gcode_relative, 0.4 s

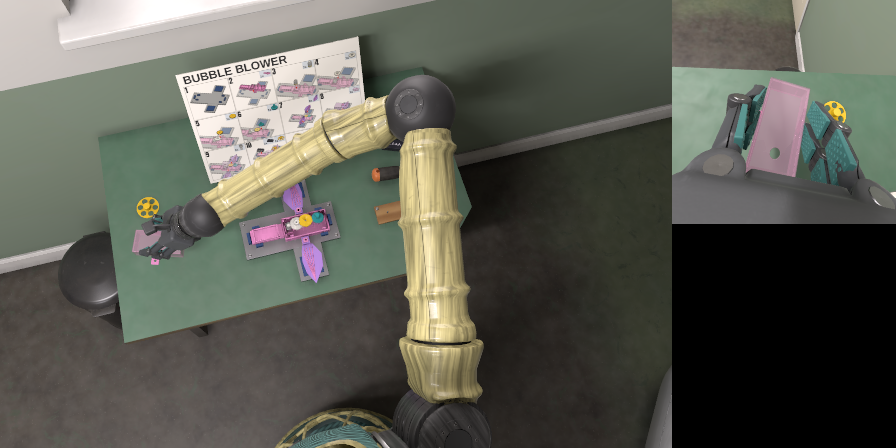R 757 -17 855, 43 50 -75, 76 -65 -1, 53. Base. Camera 155 -78 2141, 28 -21 -94, -61 -79 0

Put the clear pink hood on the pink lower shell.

G91 G1 X-60.0 Y-56.5 Z39.5 A-6.5 B5.1 C2.7 S47.3
